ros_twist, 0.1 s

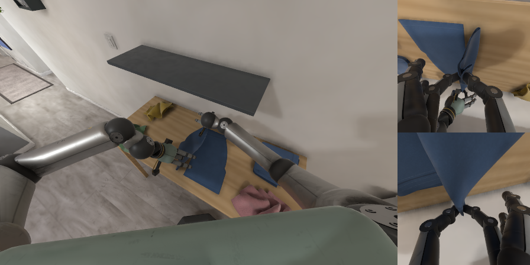R 687 -129 97, 63 -14 -77, 48 84 24, 2, tips 0 -15 146, 23 77 145, 0 4 147, -23 78 146. L 439 57 163, 31 -39 -87, 61 78 -13, 0, tips 0 6 145, 23 -78 145, 0 -11 147, -23 -77 145. Base. Head -6 52. Camera 130 -7 724, 61 -6 -79, -10 -99 0

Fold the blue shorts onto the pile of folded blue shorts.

right_twist: {linear: {x: -0.006, y: -0.010, z: 0.001}, angular: {x: 0.00, y: 0.00, z: 0.00}}
right_gripper: {position: 0.000}
right_thumb: {thumb_x: 0.000, thumb_y: 0.000, thumb_z: 0.000}
right_index: {index_x: 0.000, index_y: 0.000, index_z: 0.000}
right_middle: {middle_x: 0.000, middle_y: 0.000, middle_z: 0.000}
right_ring: {ring_x: 0.000, ring_y: 0.000, ring_z: 0.000}
left_twist: {linear: {x: -0.011, y: -0.017, z: -0.005}, angular: {x: 0.00, y: 0.00, z: 0.00}}
left_gripper: {position: 0.000}
left_thumb: {thumb_x: 0.000, thumb_y: 0.000, thumb_z: 0.000}
left_index: {index_x: 0.000, index_y: 0.000, index_z: 0.000}
left_middle: {middle_x: 0.000, middle_y: 0.000, middle_z: 0.000}
left_ring: {ring_x: 0.000, ring_y: 0.000, ring_z: 0.000}
cmd_vel: {linear: {x: 0.000, y: 0.000}, angular: {z: 0.00}}
head: {pan: 0.00, tilt: 0.00}
